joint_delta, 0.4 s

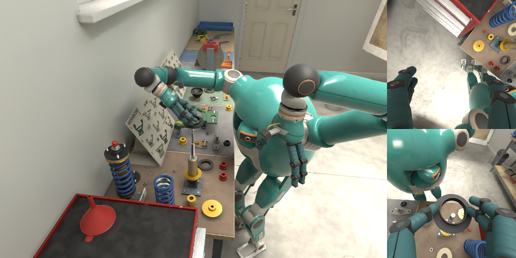R joints 110 51 -54 84 146 -98 10, 397 -22 391, -62 48 -63, 51 85 15, 55, tips 0 -34 145, 12 41 146, -12 36 149. L joints 43 136 6 104 -40 103 -64, 328 361 449, 0 0 -100, 0 -100 0, 126, tips 0 75 145, 12 -74 147, -12 -74 147. Torso joints 417. Base. Camera 741 686 895, -36 -73 -58, -90 44 0

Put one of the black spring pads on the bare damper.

R483498498505487507488485t500515496i500500501m500479496 L499500500500500500500500 B500500500
